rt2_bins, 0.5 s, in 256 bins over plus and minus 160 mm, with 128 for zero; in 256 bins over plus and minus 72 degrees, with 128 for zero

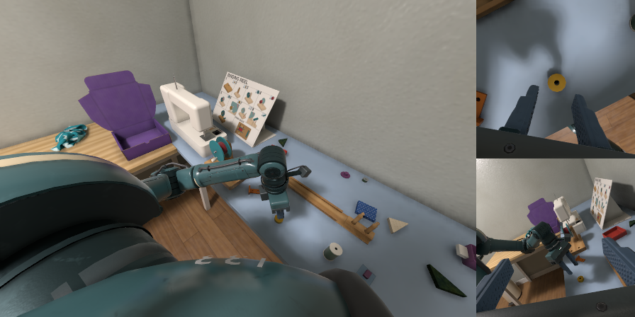R 363 -256 354, 24 97 -7, 93 -25 -27, 110. L 391 76 80, 13 -20 -97, -83 -56 0, 42. Base. Head 32 43. Camera 100 44 536, 62 39 -68, 53 -85 0

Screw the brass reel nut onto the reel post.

0 128 128 128 128 128 128 0 128 127 121 128 128 128 158 128 128 128 128 128
